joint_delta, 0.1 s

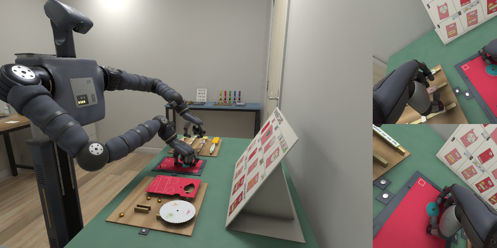R joints 47 1 -72 87 11 -86 69, 516 104 -4, 0 0 -100, 100 7 0, 16, tips 17 26 107, 18 69 107, 7 45 62, -10 43 56, -22 42 51. L joints 60 70 -77 120 44 -55 68, 506 269 72, 1 -17 -99, -100 -6 0, 17, tips 17 -25 106, 17 -69 108, 6 -43 74, -10 -40 66, -21 -39 60. Torso joints 676. Camera 798 -727 412, -31 92 -24, 95 31 -2

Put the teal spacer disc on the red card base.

R500499500499501500499485t501503499i500497499m500500500r500500500l501499500 L500500500499501500500499t500500500i500500500m500501500r500500500l500500500
